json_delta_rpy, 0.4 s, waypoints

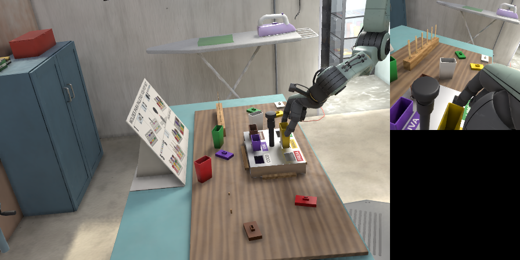R 351 313 123, 38 15 -91, 37 -93 0, 30, tips 19 23 148, 20 90 150, 8 54 76, -13 52 67. Base. Camera 102 1487 724, 41 -80 -44, -91 -40 -12

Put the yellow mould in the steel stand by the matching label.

{"arm": {"position": {"x": 0.0, "y": 0.0, "z": -36.0}, "rotation": {"roll": 0.0, "pitch": 0.1, "yaw": 0.0}, "grip": 0.13, "thumb": {"thumb_x": 1.1, "thumb_y": 14.7, "thumb_z": -2.3}, "index": {"index_x": 1.6, "index_y": -14.8, "index_z": -2.3}, "middle": {"middle_x": 0.0, "middle_y": -0.8, "middle_z": -0.3}, "ring": {"ring_x": 0.0, "ring_y": 0.1, "ring_z": 0.0}}}
